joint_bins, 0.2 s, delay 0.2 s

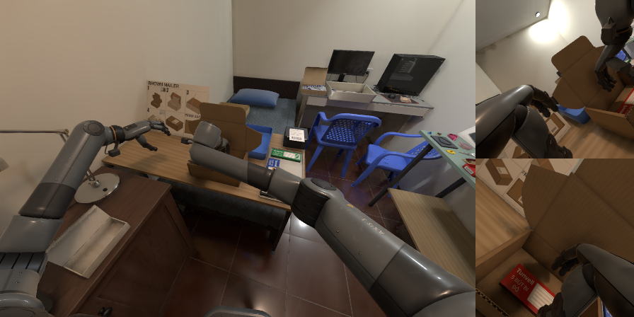R joints 70 3 -62 64 26 -84 78, 649 143 84, 1 0 -100, 99 -14 1, 65, tips 17 6 124, 27 88 125, 6 88 125, -16 87 121. L joints 15 54 8 95 92 -55 -36, 648 380 167, 43 -31 -85, -69 50 -53, 66, tips 17 -6 124, 27 -88 125, 6 -88 124, -16 -88 121. Torso joints 623. Base. Head 5 42. Camera 133 8 555, 74 7 -67, 9 -100 0

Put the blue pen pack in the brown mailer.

113 154 133 165 132 135 104 170 128 128 128 128 128 128 128 128 128 128 128 128 128 128 128 128 128 128 128 175 128 128 128 128 128 128 128 128 128 128 128 128 128 128 128 128 128 128
